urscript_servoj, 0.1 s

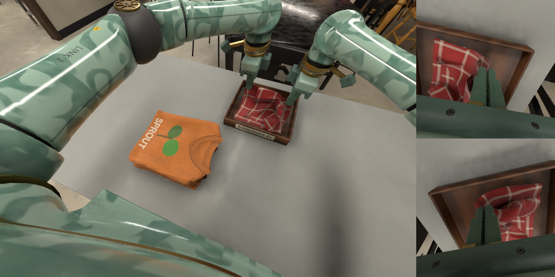R joints 94 11 -81 60 112 -107 -7, 635 -69 76, 7 6 -100, -100 2 -7, 2. L joints 102 10 -95 55 122 -96 -17, 650 72 84, 7 -6 -100, 100 -2 7, 2. Torso joints 237. Base. Camera 175 27 456, 49 21 -84, 39 -92 0
servoj([1.6466, 0.1984, -1.4056, 1.0521, 1.9594, -1.8588, -0.1203]) # right
rq_move(251) # right
servoj([1.7883, 0.1707, -1.6639, 0.9513, 2.1272, -1.6783, -0.3007]) # left
rq_move(251) # left
set_torso([0.237])
set_base([0.000, 0.000, 0.0000])

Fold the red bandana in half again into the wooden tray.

servoj([1.6314, 0.1776, -1.4013, 1.0053, 1.9129, -1.8235, -0.1639]) # right
rq_move(255) # right
servoj([1.7668, 0.1441, -1.6616, 0.8918, 2.0936, -1.6553, -0.3411]) # left
rq_move(255) # left
set_base([0.000, 0.000, 0.0002])
